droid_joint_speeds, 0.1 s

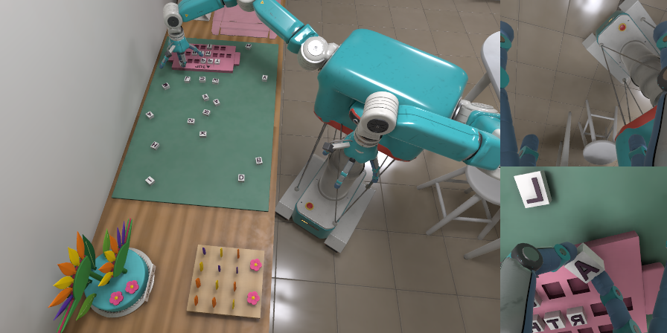R joints 70 118 -101 66 -56 72 -106, 216 -789 59, 0 0 -100, -48 -88 0, 22, tips 0 -17 124, 92 0 112, 0 18 124, -89 0 114. L joints 124 37 -78 83 -58 97 -16, 417 34 270, 0 0 -100, 0 -100 0, 126, tips 0 73 123, 73 0 123, 0 -73 123, -73 0 123. Torso joints 338. Base. Camera 929 49 983, -42 -28 -86, -58 82 2

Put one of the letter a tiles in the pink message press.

[-0.10, 0.45, -0.14, 0.46, 0.06, -0.25, 1.04, 0.95, 0.000, 0.000, 0.000, 0.000, 0.000, 0.000, 0.000, 0.000, 0.000, 0.000, 0.000, 0.000, -0.01, 0.00, 0.00, 0.01, 0.00, -0.01, 0.00, 0.00, 0.000, 0.000, 0.000, 0.000, 0.000, 0.000, 0.000, 0.000, 0.000, 0.000, 0.000, 0.000, 0.005, 0.000, 0.000, 0.00]
